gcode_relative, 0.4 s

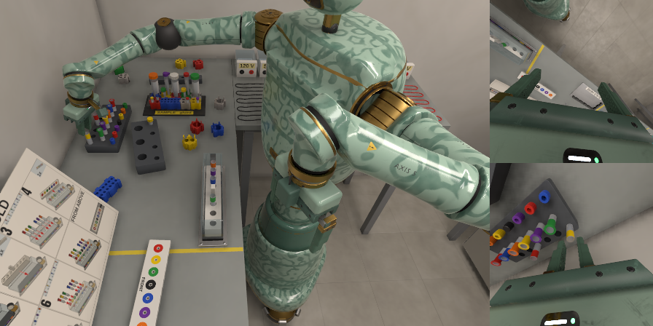R 635 -399 93, 17 -18 -97, 72 69 0, 22. L 356 330 327, 1 0 -100, 0 100 0, 110. Base. Camera 619 560 805, -38 -59 -72, -87 50 5

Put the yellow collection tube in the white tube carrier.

T1 G91 G1 X-0.7 Y0.6 Z-16.3
